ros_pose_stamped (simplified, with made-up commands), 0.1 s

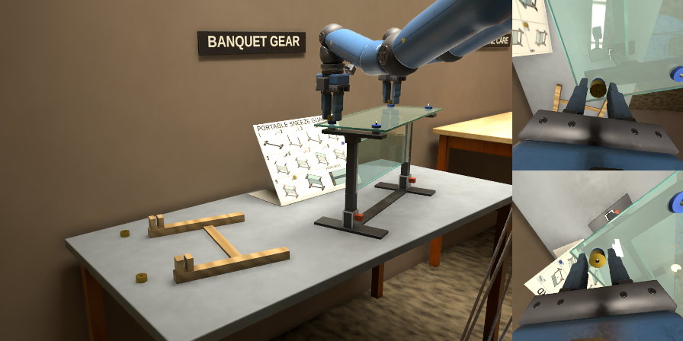R 572 -647 341, -1 0 -100, -88 48 0, 37. L 595 -173 340, 0 0 -100, -91 41 0, 36. Base. Camera 23 1076 532, 54 -80 -25, -83 -56 -2
right_pose: {position: {x: 0.5724, y: -0.6472, z: 0.3406}, orientation: {x: 0.509, y: -0.861, z: 0.001, w: 0.004}}
right_gripper: {position: 0.0365}
left_pose: {position: {x: 0.5950, y: -0.1730, z: 0.3400}, orientation: {x: 0.543, y: -0.840, z: -0.001, w: 0.001}}
left_gripper: {position: 0.0357}
base: {forward: 0.0000, left: 0.0000, turn_left: 0.000}

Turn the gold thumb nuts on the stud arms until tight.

right_pose: {position: {x: 0.5726, y: -0.6476, z: 0.3411}, orientation: {x: 0.658, y: -0.753, z: 0.001, w: 0.003}}
right_gripper: {position: 0.0215}
left_pose: {position: {x: 0.5944, y: -0.1724, z: 0.3394}, orientation: {x: 0.687, y: -0.727, z: -0.001, w: 0.001}}
left_gripper: {position: 0.0217}
